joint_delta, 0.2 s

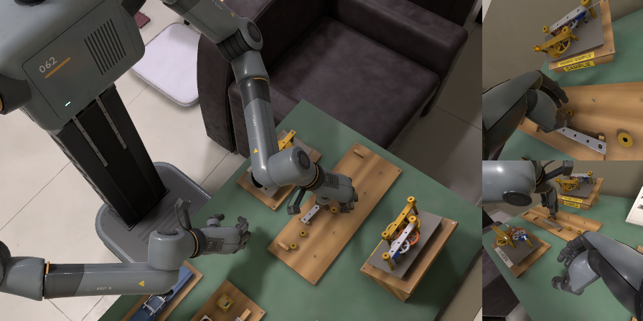R joints 30 46 -63 88 -91 29 -166, 440 20 63, -39 55 -74, 90 41 -16, 30, tips 17 23 123, 26 70 125, 6 70 125, -15 71 121. L joints 24 29 -45 84 -2 -78 87, 609 217 46, 2 3 -100, -78 -63 -4, 22, tips 17 -28 124, 25 -66 124, 6 -66 124, -13 -40 67. Torso joints 806. Base. Camera 793 -230 1158, -35 32 -88, 75 66 -7

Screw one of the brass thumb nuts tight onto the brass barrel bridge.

R500500500500500500500501t500500500i500500500m500499500r500500500 L499496496486496512504501t500501500i500500500m500500500r500500500 B500500500
